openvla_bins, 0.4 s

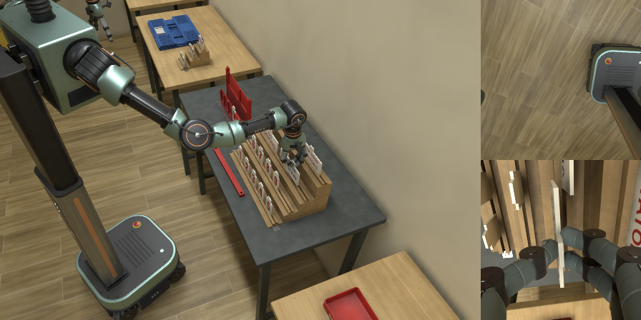R 194 10 1329, 12 67 73, 92 -34 17, 0, tips 0 -9 145, 12 7 146, -12 7 147. L -654 -600 1723, 0 70 71, 71 50 -50, 126, tips 0 75 145, 12 -74 147, -12 -74 147. Base. Camera 1983, 0 -70 -71

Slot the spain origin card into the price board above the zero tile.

92 69 160 128 128 128 0 128 128 128 128 128 128 128 128 128 128 128 128 128 128 128 255 128 128 128 128 128 128 128 128 128 128 128 128
